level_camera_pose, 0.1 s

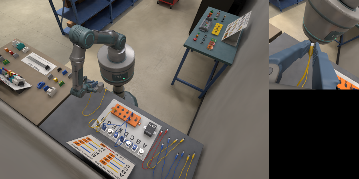R -265 1050 743, 30 61 74, 95 -13 -28, 12. Base. Camera 1254, 4 84 55, 100 -5 0
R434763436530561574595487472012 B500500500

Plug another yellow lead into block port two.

R431749432532568565594484471000
